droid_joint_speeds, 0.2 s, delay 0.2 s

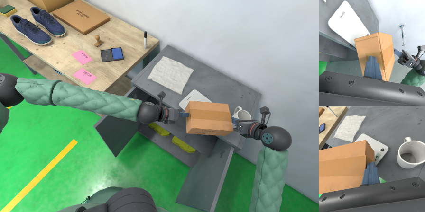R joints -47 34 82 126 86 -81 -5, 286 -783 1052, 71 0 -71, -19 -96 -19, 0. L joints 86 -14 -98 102 38 -26 110, 373 -581 1044, -11 -91 -41, -56 -29 78, 0. Torso joints 688. Camera 136 -289 1682, 43 -25 -87, -33 -94 11

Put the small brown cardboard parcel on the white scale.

[0.11, 0.21, -0.27, -0.18, -0.15, 0.14, 0.06, 1.00, 0.15, -0.05, -0.17, -0.34, 0.28, 0.38, -0.16, 1.00, 0.001]
